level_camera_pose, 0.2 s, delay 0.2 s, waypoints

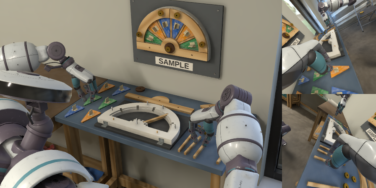R 190 864 1191, -3 100 3, -76 -4 65, 6, tips 21 39 153, 24 77 155, 9 54 93. L -281 819 1487, 10 100 -3, -94 10 31, 4, tips 21 -41 153, 24 -76 155, 9 -54 93. Camera 1755, -2 48 88, 100 5 0
R547716548497600503424496565006t500500500i500500500m500500500 L430705622510600497406510531004t500500500i500500500m500500500

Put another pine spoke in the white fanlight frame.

R547718547497600502423496564006t500499500i500499500 L430704622
